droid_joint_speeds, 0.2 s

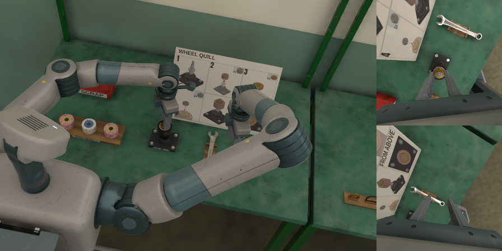R joints -24 128 2 113 -63 55 -85, 486 -494 180, 0 0 -100, -95 -30 0, 54. L joints 88 -16 -86 67 -94 94 -158, 551 -239 134, -1 0 -100, -88 -48 0, 33. Torso joints 697. Base. Camera -379 -376 1442, 58 3 -81, 17 -98 8

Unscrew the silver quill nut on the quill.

[0.00, 0.00, 0.00, 0.00, 0.00, 0.00, 0.00, 0.58, 0.00, 0.00, 0.00, 0.00, 0.00, 0.00, 0.00, 0.74, 0.000, 0.000, 0.000, 0.00]
